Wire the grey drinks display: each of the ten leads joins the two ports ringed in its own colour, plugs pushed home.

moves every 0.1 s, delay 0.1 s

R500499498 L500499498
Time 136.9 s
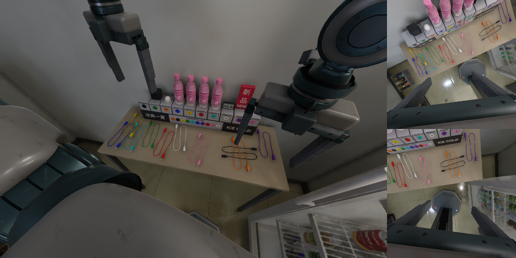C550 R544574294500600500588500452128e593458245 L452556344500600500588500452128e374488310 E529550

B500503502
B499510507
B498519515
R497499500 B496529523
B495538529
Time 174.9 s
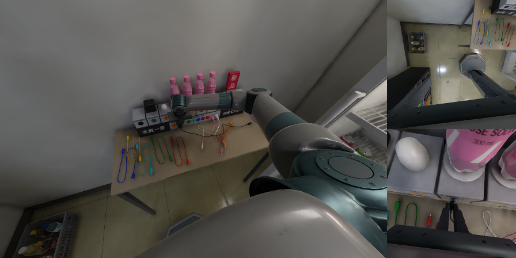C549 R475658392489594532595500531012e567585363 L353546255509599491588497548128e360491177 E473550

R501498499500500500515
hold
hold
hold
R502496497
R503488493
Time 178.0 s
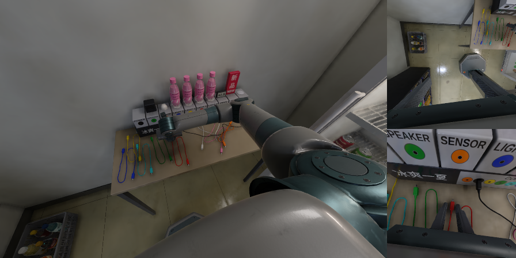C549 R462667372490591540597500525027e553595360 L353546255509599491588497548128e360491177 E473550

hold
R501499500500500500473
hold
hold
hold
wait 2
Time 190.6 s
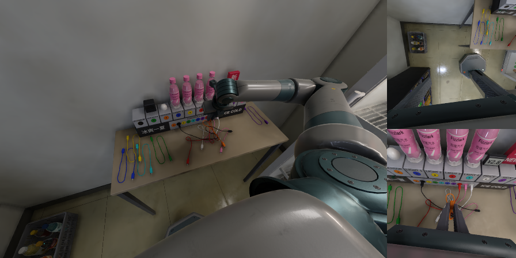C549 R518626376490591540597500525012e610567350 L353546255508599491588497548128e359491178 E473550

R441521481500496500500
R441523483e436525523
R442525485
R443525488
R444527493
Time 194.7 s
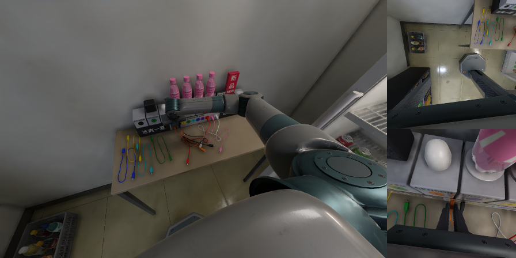C549 R466658390488593536595500532012e559589363 L353546256509599491588497548128e359491179 E473550

R502499498
hold
hold
hold
hold
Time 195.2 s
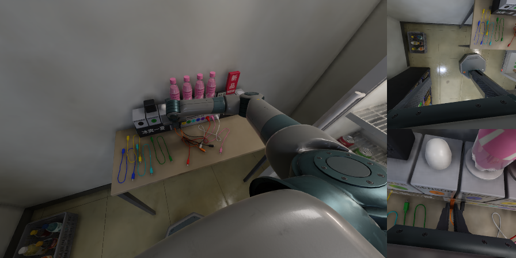C549 R467658388488592538595500531012e560589362 L353546255509599491588497548128e360491177 E473550

hold
R501499499501500500515
hold
hold
hold
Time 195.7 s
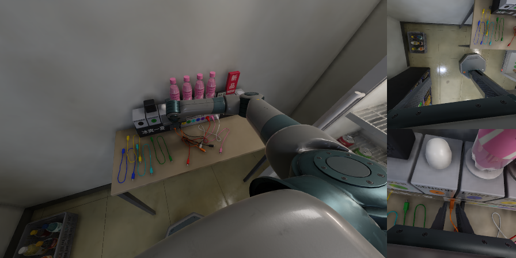C549 R467658389488591539595500531027e560589362 L353546255509599491588497548128e360491177 E473550

R502494497
R504486492
R495476485500499501500e495489505
R478471478500498501500
R458473474500496500500
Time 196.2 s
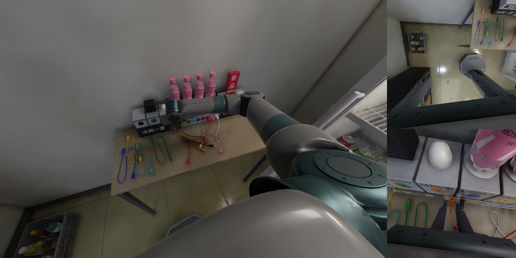C549 R467655386487591539595500532027e561588362 L353546255509599491588497548128e360491177 E473550

R443479473500495500500
R435488476500494500500e436498499
R431496478500494500500e433500495
R438505481500495500500e439504491
R451517483500496500500e452511488
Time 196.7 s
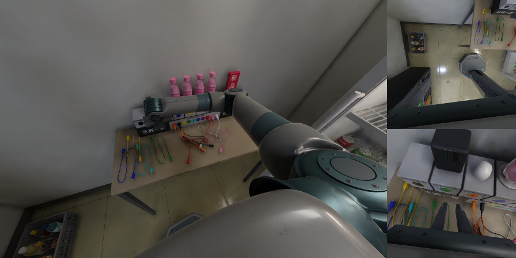C549 R445647377485591538593500538027e540586363 L353546255509599491588497548128e360491177 E473550

R468523489500497501500e468513489
R483523493500498501500
R493518497
R498511499
hold
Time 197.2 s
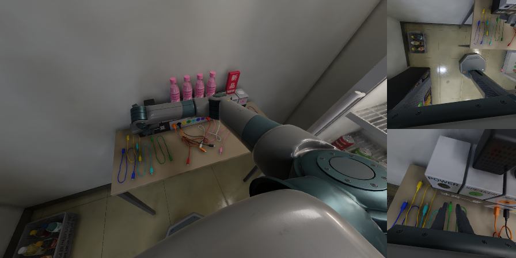C549 R431655372483591537591500542027e527590359 L354546255509599491588497548128e360491177 E473550

hold
hold
hold
hold
R502505498
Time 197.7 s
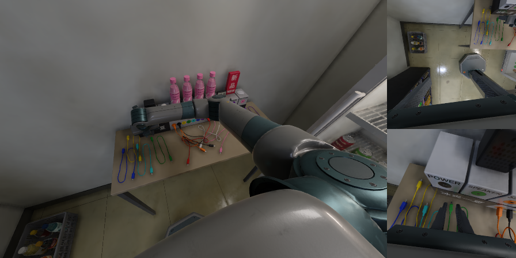C549 R431657372483591537591500542027e527591359 L354546255509599491588497548128e360491177 E473550

R502512497500499500500
R502520496
R502523496500499500500
R502521497
R502517498
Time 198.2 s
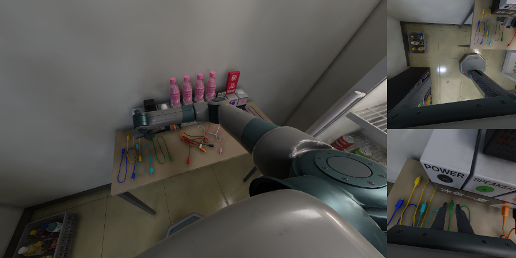C549 R431662371483591537591500542027e527594358 L354546255509599491588497548128e360491177 E473550

R502510499
R501505500
hold
hold
hold
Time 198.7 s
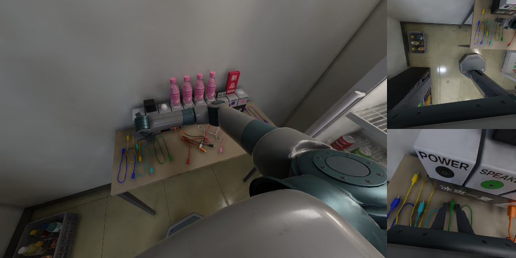C549 R431667371483591537590500543027e527596356 L354546255509599491588497548128e360491177 E473550

R502499499500500500473
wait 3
R501499500
hold
hold
R502489500
R502476499e500486506
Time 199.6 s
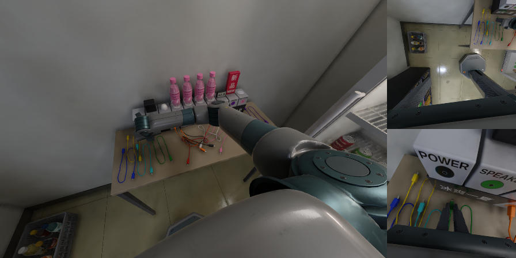C549 R431667371483591537590500543012e527596356 L354546255509599491588497548128e360491177 E473550

R503457499e501478510
R504442499e501469513
R505433499e501466514
R508429500e502463514
R517432502e510465514
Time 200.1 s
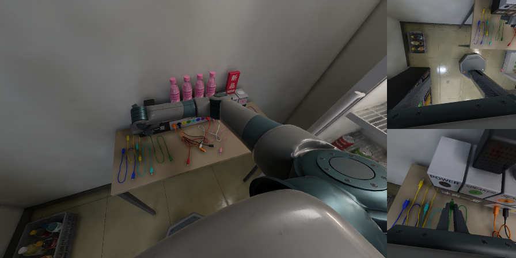C549 R432651371482591537590500543012e528588360 L354546255509599491588497548128e360491177 E473550

R528438506500501500500e520467514
R544455511500502500500e536475513
R557473515500504500500
R565493517500504500500
R568506518500504500500
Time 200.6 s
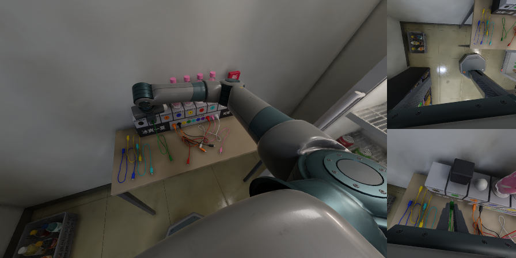C549 R444628374483591537591500541012e539576366 L354546255509599491588497548128e360491177 E473550

R568515519499504499500
R567518519500504499500
R567520519500504499500e564503491
R566524519500504500500e563503488
R562530521500504500500e559506485
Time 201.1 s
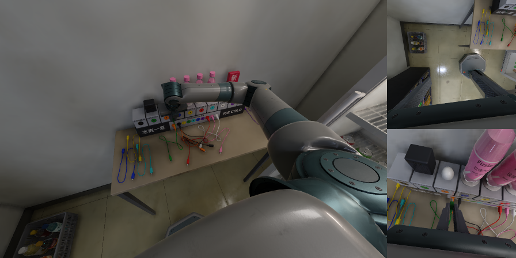C549 R468632381485591538593500536012e565578365 L353546255509599491588497548128e360491177 E473550

R555537521500504500500e550509484
R541543521
R526546519
R513541514
R506531510
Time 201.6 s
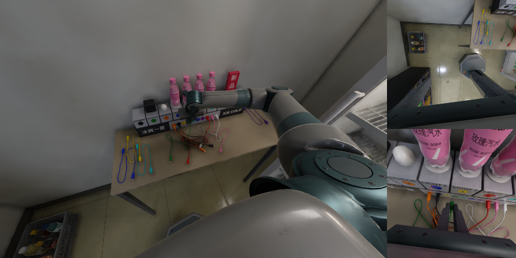C549 R491649391487591538595500532012e584582359 L353546255509599491588497548128e359491177 E473550

R502518506
R501509502
R501503501
hold
hold
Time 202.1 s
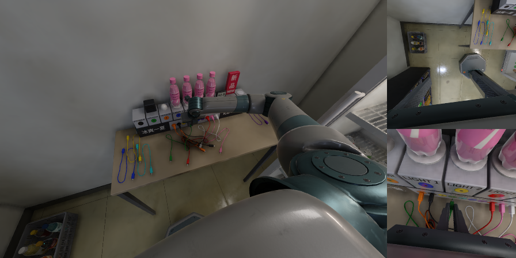C549 R492657394487591539595500532012e585585358 L353546255509599491588497548128e359491177 E473550

hold
hold
hold
hold
R500499498
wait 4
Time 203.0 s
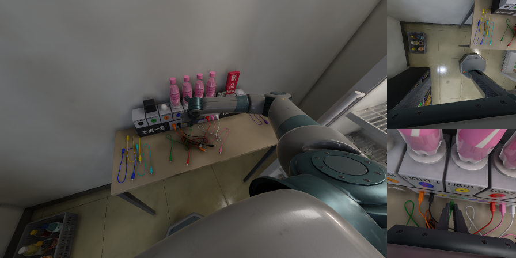C549 R492657394487591539595500532012e584585358 L353546255509599491588497548128e359491177 E473550

R501499501
R501499503
R500499504
R499499505
R498499507
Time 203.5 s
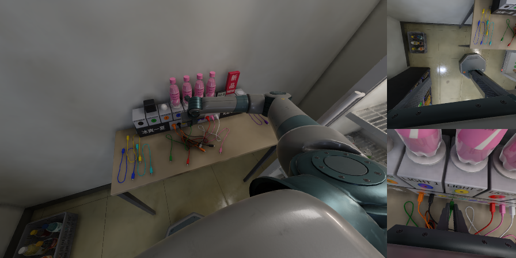C549 R492658395487591539595500532012e584585358 L353546255509599491588497548128e359491177 E473550

R498499509
R497498512
R497499513
R497499513
R497499512
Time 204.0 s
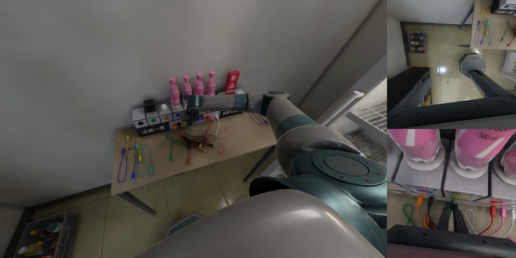C549 R491658398488592537595500532012e582585359 L353546255509599491588497548128e359491178 E473550

R498499510
hold
hold
R500499504
R501499499
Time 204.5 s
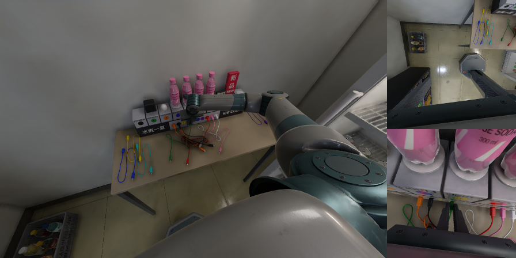C549 R490658399488592537595500532012e581585360 L353546256509599491588497548128e359491179 E473550

R502499498
hold
hold
hold
hold
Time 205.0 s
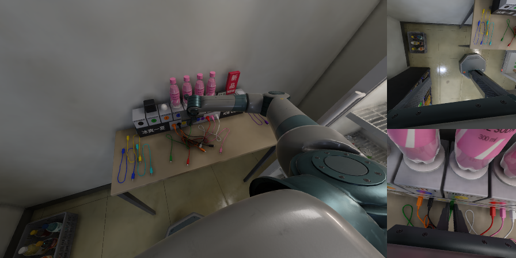C549 R491658397488592538595500531012e583586358 L353546255509599491588497548128e360491177 E473550

hold
R501499499500500500515
hold
hold
hold
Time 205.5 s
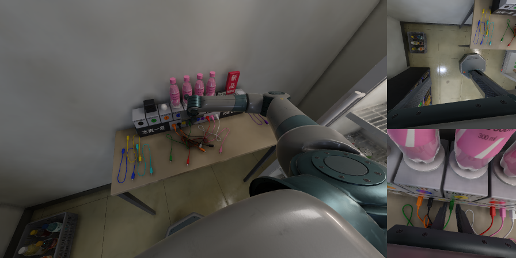C549 R491658397488591538595500531027e583586358 L353546255509599491588497548128e359491177 E473550

R501494496e500495502
R502485491
R494477483
R478473474
R460476468
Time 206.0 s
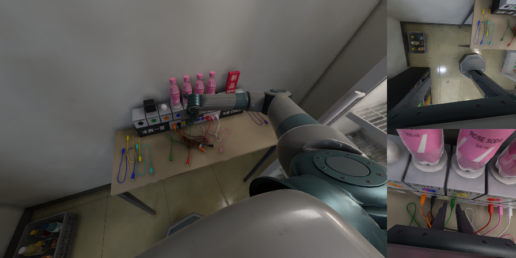C549 R490653394487591539595500531027e583584359 L353546255509599491588497548128e359491177 E473550

R445482467e446503513
R438490468500500500500
R435494470
R434496471
R434496471e429509500
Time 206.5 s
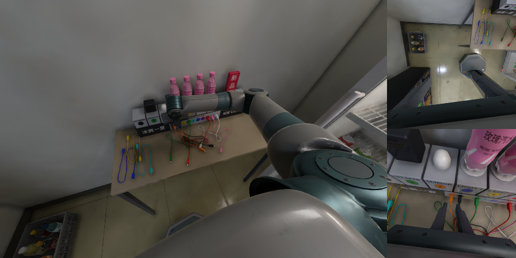C549 R467647381488591539595500531027e563585363 L353546255509599491588497548128e360491177 E473550

R434497471e429506497
R434497471e429503494
R434497471
R434497471
R435499471
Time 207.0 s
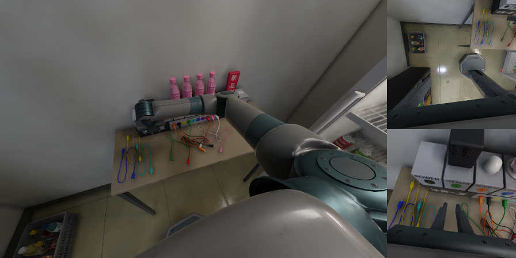C549 R442647371488591538595499531027e534588361 L353546255508599491588497548128e360491177 E473550

R435503471e433502478
R442511474e441504476
R453519480e452506477
R468524486
R481523492
